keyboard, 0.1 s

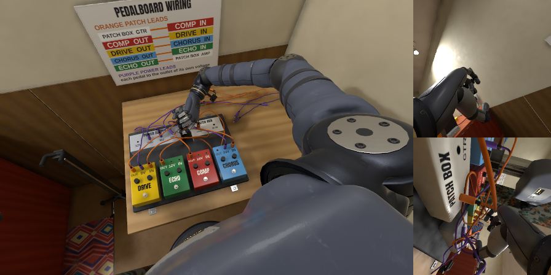R -121 561 403, -84 44 -30, 33 -2 -94, 33, tips 15 13 110, 15 80 111, 6 43 74, -10 40 66, -22 39 59. L -507 304 143, -51 50 70, 30 86 -41, 33, tips 15 -13 110, 15 -80 110, 7 -43 74, -10 -40 66, -21 -39 60. Base. Head -36 58. Camera 672, 0 85 53, 100 0 0

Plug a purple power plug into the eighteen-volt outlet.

R> d1 r11 s3 i1 e2 l3 thumb 1 0 -1
